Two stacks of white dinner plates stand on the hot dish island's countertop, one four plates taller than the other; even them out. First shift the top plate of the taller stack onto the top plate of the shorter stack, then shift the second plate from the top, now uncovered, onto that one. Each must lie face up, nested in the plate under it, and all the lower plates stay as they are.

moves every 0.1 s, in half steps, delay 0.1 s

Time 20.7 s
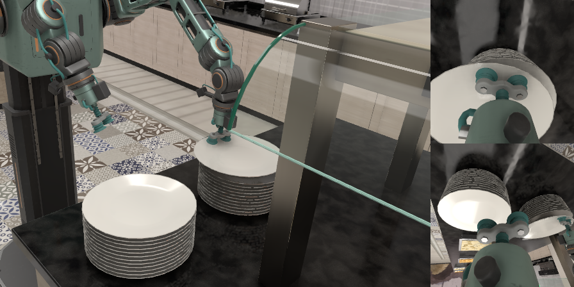C527 R442605472545589491517501598040e384497510 L514631517496600507581499558000e474532565

L512504511495488496500
L505500504
hold
hold
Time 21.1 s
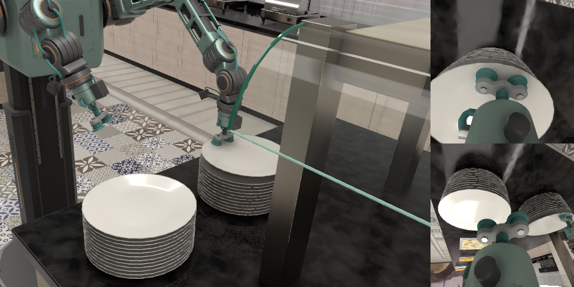C527 R442605472546588492518500598040e383496510 L516633520496600506576499565000e476533567

L500494500495500493500
R500500500 L500498500
L498506499
L498514499495502496500
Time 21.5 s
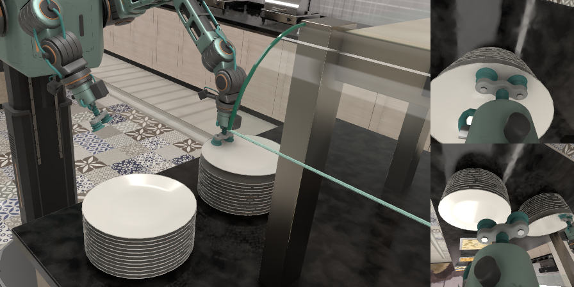C527 R442605471546588492518500598040e383496510 L516633520497600506576499565000e476532567

L498516499494502495500
L498512499
L498506499497500495500
L500502500
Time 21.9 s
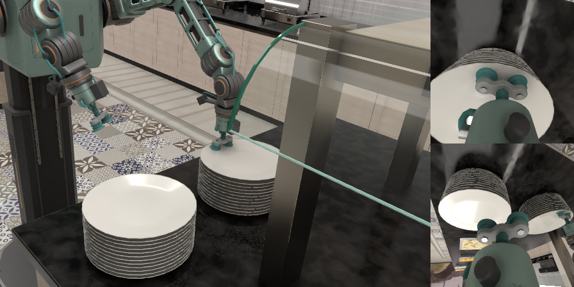C527 R442605471546588492518500598040e383496510 L516637519498600504577499564000e476534566

L499504502
hold
L500502500
hold
L500504500502500501530
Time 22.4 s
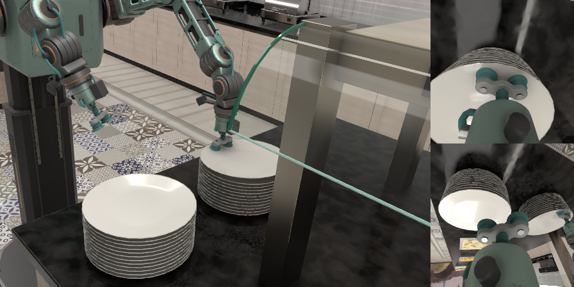C527 R442605471546588492518500598040e383496510 L516637519499600504577498564000e476534566

hold
L500504500498500499500
hold
hold
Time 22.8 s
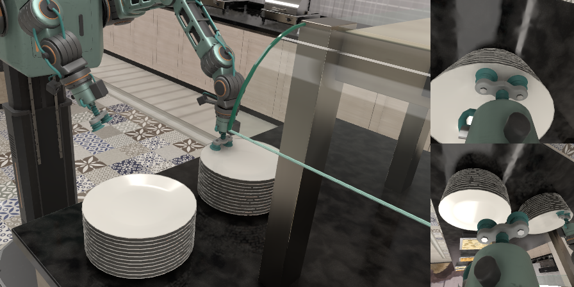C527 R442605471546588492518500598040e383496510 L516637519498600505576499564040e476535566

hold
hold
L499498502
L500494503
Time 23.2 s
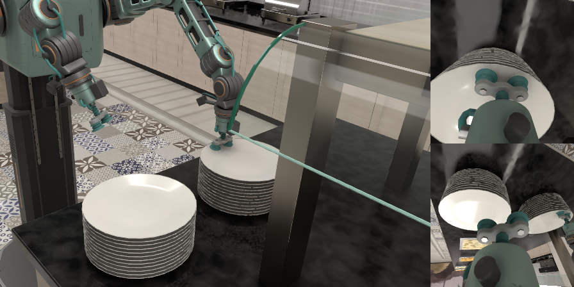C527 R442605471546588492518500598040e383496510 L516637519498600504576498564040e476535566

L496476510495500496500
L493458523489500491500
L483448544479500484500
L473446564473500479500
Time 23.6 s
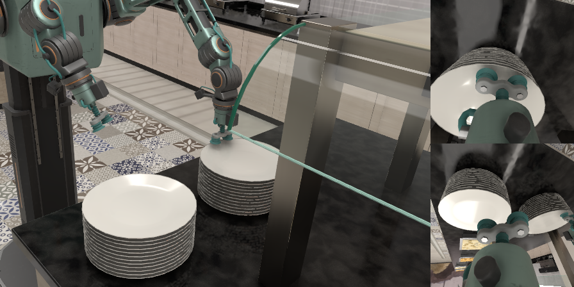C527 R442605471546588492518500598040e383496510 L515631523503600499576498564040e475528568

L469448574472500478500
L469454577472500478500
L469460574473500479500
L472464568473500479500
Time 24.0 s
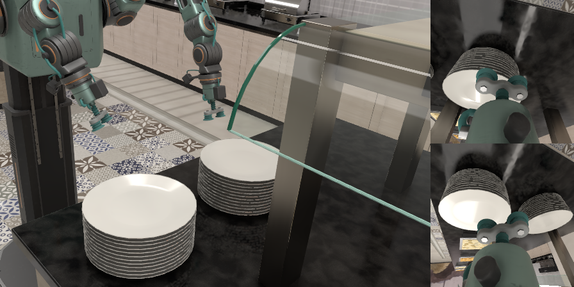C527 R442605472546588492518500598040e383496510 L508621538520595477576499565040e470506580

L479470551479500484500
L487478533486500488500
L492488515
L497496503498500499500
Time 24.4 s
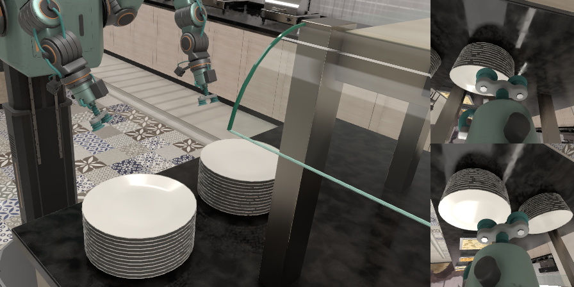C527 R442605472546588492518500598040e383496510 L504615548530588464576500565040e467497590

hold
hold
hold
hold
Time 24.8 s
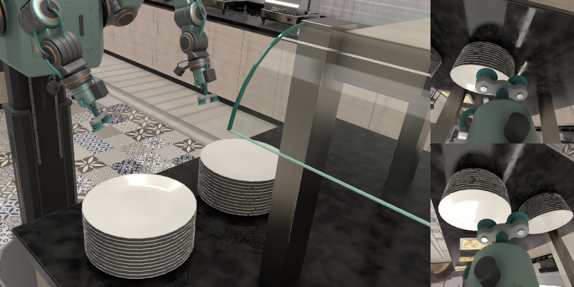C527 R442605471546588492518500598040e383496510 L504614548530588464576500565040e467496591

hold
L499500502
hold
hold
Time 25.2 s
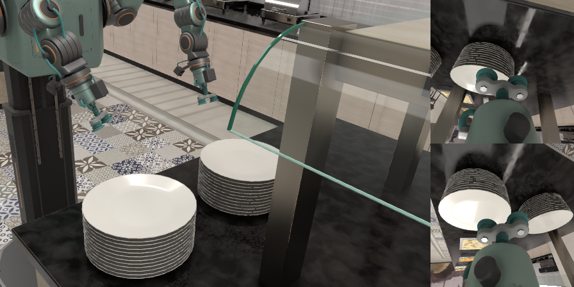C527 R442605471546588492518500598040e383496510 L504614549530588464576500565040e467496591

hold
hold
hold
hold
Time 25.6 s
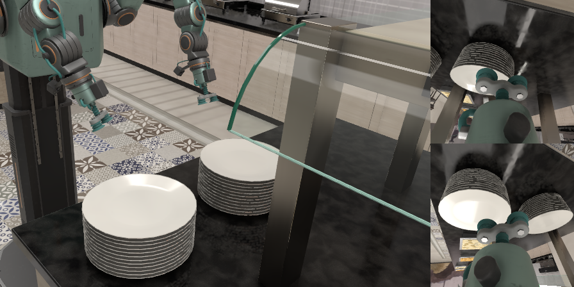C527 R442605472546588492518500598040e383496510 L504614549530588464576500565040e467496591

done
